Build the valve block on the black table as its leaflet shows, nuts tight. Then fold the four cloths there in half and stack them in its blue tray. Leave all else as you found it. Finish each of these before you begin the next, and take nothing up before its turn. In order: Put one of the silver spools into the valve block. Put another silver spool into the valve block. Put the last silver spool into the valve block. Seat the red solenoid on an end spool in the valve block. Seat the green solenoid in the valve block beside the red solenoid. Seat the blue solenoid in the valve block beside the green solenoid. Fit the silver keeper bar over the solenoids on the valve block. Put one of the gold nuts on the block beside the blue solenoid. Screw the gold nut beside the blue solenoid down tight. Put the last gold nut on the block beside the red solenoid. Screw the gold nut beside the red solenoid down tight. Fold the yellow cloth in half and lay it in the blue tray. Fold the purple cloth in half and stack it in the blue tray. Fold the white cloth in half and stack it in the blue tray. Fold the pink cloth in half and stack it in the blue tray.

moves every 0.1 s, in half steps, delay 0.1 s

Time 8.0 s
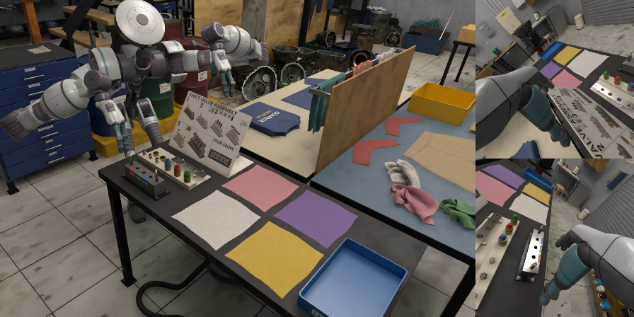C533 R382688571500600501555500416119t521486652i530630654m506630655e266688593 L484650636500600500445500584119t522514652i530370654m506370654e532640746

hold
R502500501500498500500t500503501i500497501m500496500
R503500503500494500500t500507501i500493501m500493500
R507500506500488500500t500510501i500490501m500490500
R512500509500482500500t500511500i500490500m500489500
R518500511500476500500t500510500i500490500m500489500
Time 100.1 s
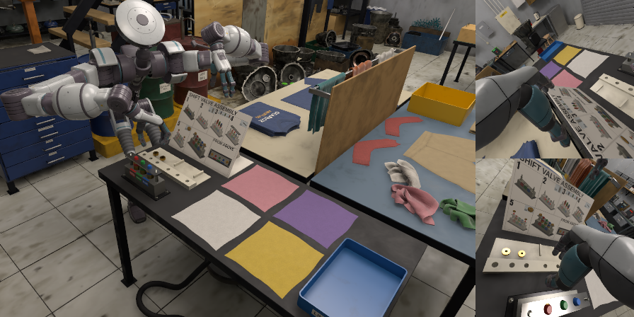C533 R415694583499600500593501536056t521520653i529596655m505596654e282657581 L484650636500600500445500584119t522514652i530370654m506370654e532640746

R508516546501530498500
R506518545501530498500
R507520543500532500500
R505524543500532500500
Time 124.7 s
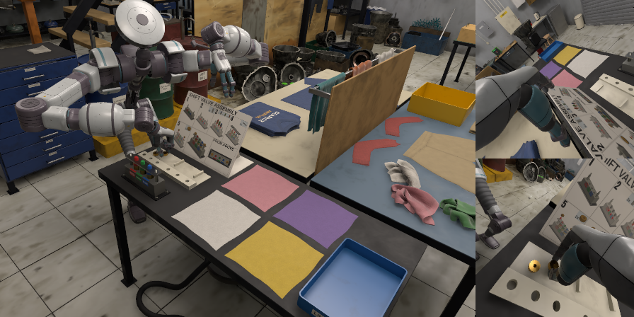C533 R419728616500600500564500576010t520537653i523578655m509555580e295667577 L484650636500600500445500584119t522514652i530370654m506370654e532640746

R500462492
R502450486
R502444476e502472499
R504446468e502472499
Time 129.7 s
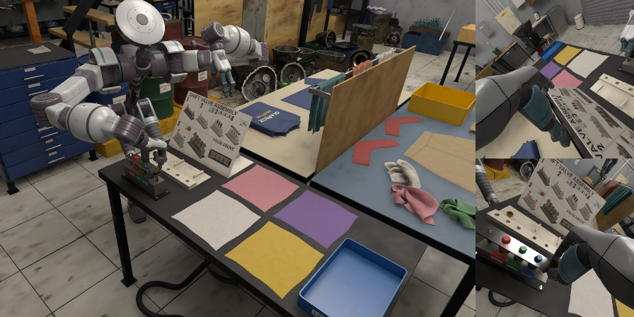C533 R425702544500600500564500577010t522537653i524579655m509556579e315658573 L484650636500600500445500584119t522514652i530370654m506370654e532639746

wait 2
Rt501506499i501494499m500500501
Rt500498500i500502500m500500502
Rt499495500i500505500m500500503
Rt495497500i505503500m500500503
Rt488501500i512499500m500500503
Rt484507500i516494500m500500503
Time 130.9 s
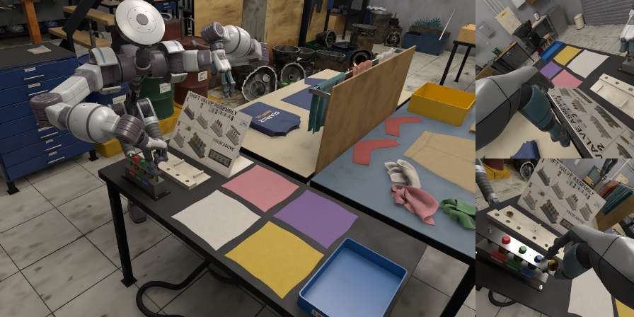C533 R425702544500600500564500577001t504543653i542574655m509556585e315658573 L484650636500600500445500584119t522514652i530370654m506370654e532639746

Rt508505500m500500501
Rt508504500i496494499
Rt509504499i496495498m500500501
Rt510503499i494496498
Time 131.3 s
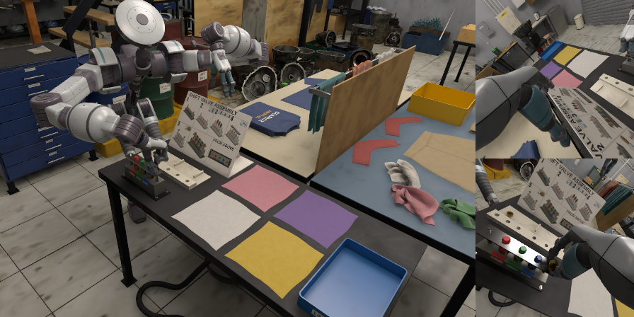C533 R425702544500600500564500577000t507544653i538572655m509556586e315658573 L484650636500600500445500584119t522514652i530370654m506370654e532639746

Rt511503499i493497498
Rt512504499i492496498
Rt513505499i492495498m500500501
Rt513507498i493494498
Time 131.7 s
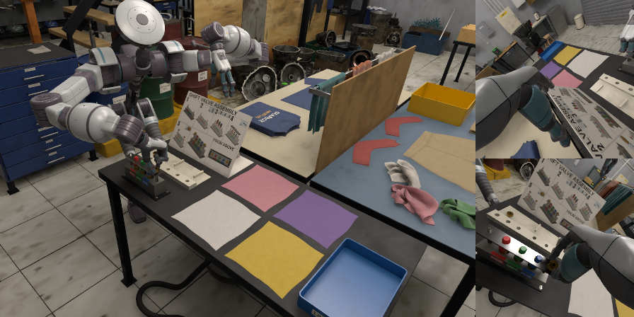C533 R425702544500600500564500577007t514539653i531577656m509556587e315658573 L484650636500600500445500584119t522514652i530370654m506370654e532639746

Rt511508498i495493498
Rt506500499i497501499
Rt503498500i498503500
Rt502496500i499504500
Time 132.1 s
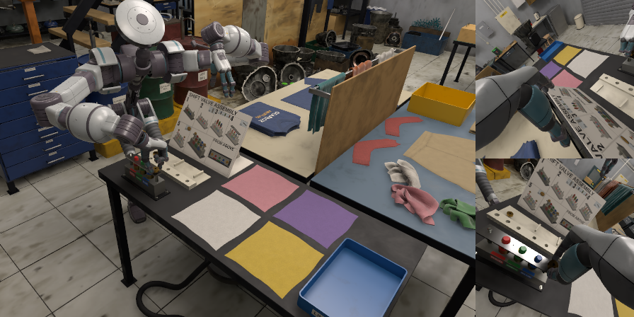C533 R425702544500600500564500577011t523536654i524580655m509556588e315658573 L484650636500600500445500584119t522514652i530370654m506370654e532639746

Rt498497500i502503500
Rt490499500i509501500
Rt483504500i515496500
Rt482509500i516492500
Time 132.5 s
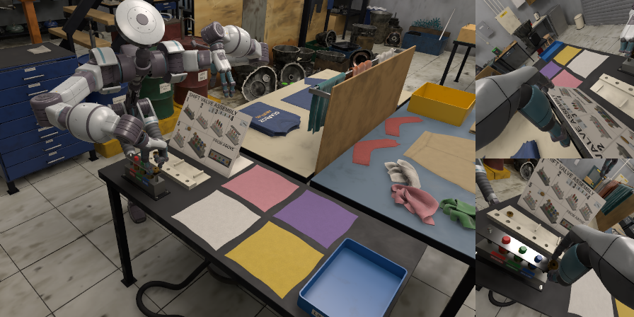C533 R425702544500600500564500577016t517533654i529583655m509556588e315658573 L484650636500600500445500584119t522514652i530370654m506370654e532639746

Rt489510499i509491499
Rt499510499i502491499
Rt506510499i496491498
Rt508509499i495491498
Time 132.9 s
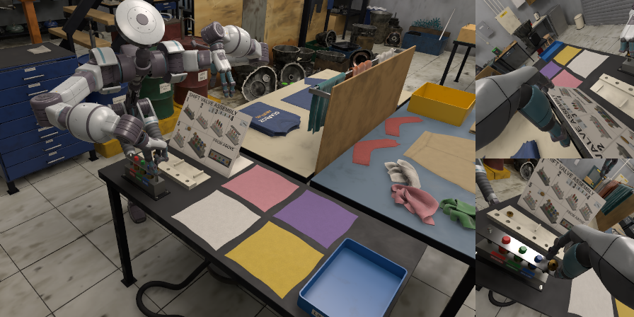C533 R425702544500600500564500577000t505544653i541572655m509556588e315658573 L484650636500600500445500584119t522514652i530370654m506370654e532639746

Rt507505500i495494499
Rt508504500i495495499
Rt509503500i494496498
Rt511503499i493496497
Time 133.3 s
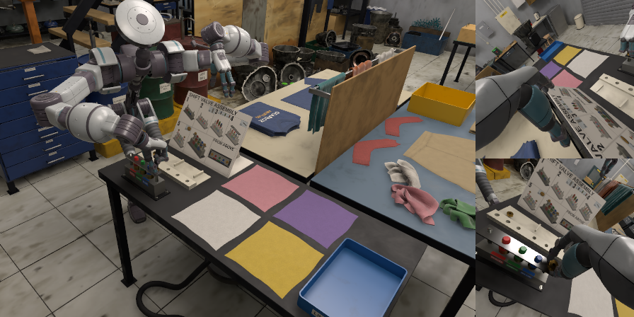C533 R425702544500600500564500577000t507544653i538573656m509556588e315658573 L483650636500600500445500584119t522514652i530370654m506370654e532639746

R501502498t513503498i493496497
Rt513504498i492495498
Rt513506498i492494498
R498500499t512508498
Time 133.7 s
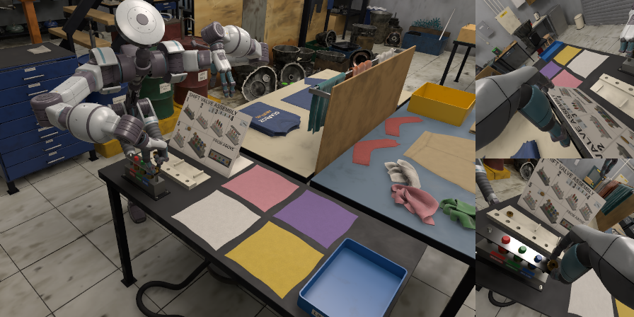C533 R425702544500600500564500577009t515538653i529579655m509556588e316658573 L484650636500600500445500584119t522514652i530370654m506370654e532639746

hold
Rt505499500i499501500
Rt503496500i499504500
Rt501496500
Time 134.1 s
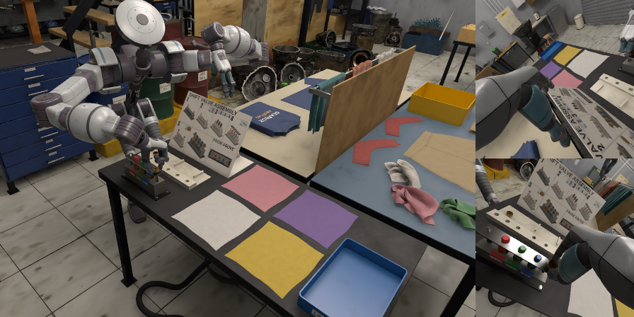C533 R425702544500600500564500577012t522536654i523581655m509556588e316658573 L484650636500600500445500584119t522514652i530370654m506370654e532639746

Rt494498500i505502500
Rt486502500i513497500
Rt482507500i517493500
Rt486510499i513491499
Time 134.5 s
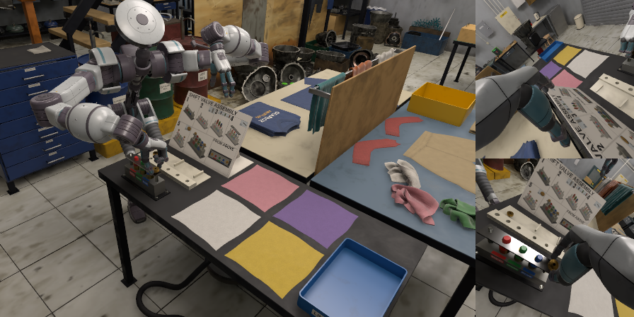C533 R425702544500600500564500577014t513534654i532582656m509556588e315658573 L483650636500600500445500584119t522514652i530370654m506370654e532639746

Rt495510499i505491499
Rt503510499i498491498
Rt507509499i495491498
Rt508505500i495494499
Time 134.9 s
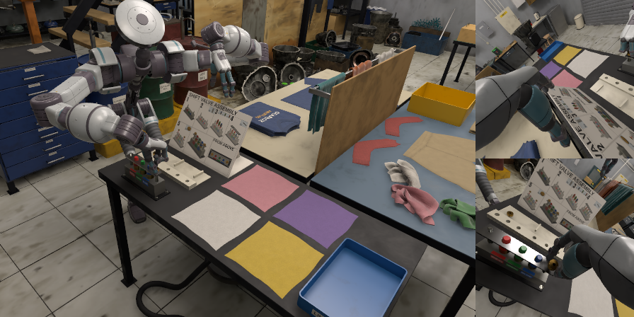C533 R425702544500600500564500577000t505545653i540572655m509556588e315658573 L484650636500600500445500584119t522514652i530370654m506370654e532639746

Rt508504500
Rt509503500i495495498
Rt509503499i494496497
Rt511503499i493496498
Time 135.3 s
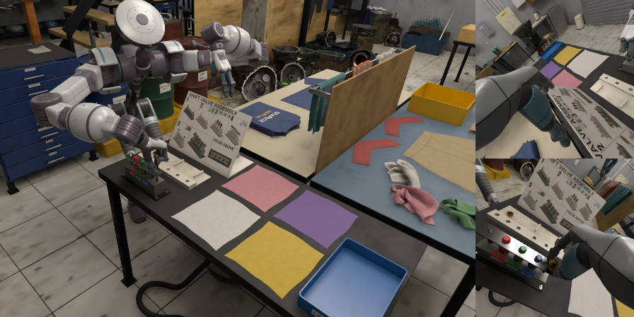C533 R425702544500600500564500577002t509543654i537574655m509556588e316658573 L484650636500600500445500584119t522514652i530370654m506370654e532639746

Rt512504498i492496498
Rt512505498i492495498
Rt511506498i493493498
Rt509508498
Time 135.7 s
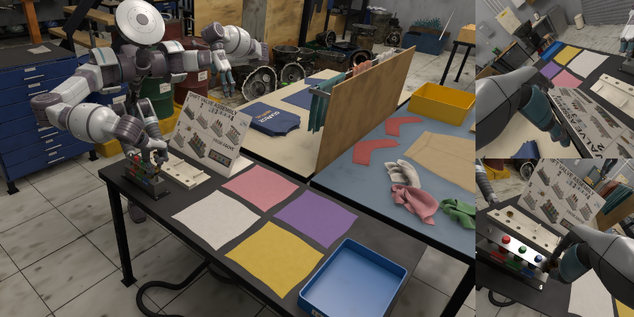C533 R425702544500600500564500577009t518538653i527579655m509556588e316658573 L484650636500600500445500584119t522514652i530370654m506370654e532639746

Rt505499500i497501500
Rt503496500i499503500
Rt502495500i499504500
Rt496497499i503503499
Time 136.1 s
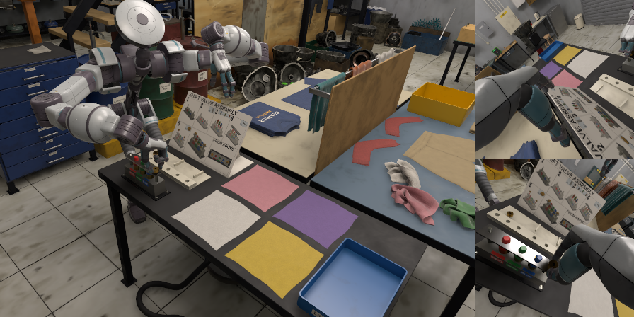C533 R425702544500600500564500577013t524535654i523581656m509556588e315658573 L484650636500600500445500584119t522514652i530370654m506370654e532639746

Rt488500500i510500500
Rt482506500i516495500
Rt483509500i515491500
Rt491510499i508491499
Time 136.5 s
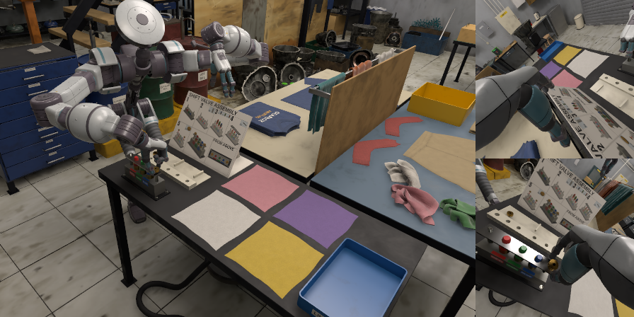C533 R425702544500600500564500577014t513534654i533582656m509556588e315658573 L484650636500600500445500584119t522514652i530370654m506370654e532639746

Rt500510500i500491499
Rt507509499i496491498
Rt508508499i495492498
Rt508504500i496495499
